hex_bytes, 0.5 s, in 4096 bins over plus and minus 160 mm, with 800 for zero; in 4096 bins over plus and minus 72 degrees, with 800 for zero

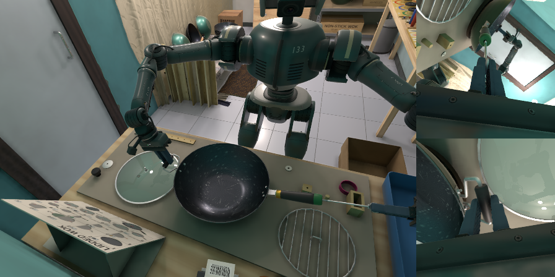R -221 641 556, 31 94 -14, -87 33 37, 17. L 386 580 291, -88 27 40, -39 -88 -26, 4. Base. Camera 748, -7 69 72, 100 10 0

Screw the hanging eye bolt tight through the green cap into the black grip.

800800800800800800E2A8087FD86B800800800FFF800800800
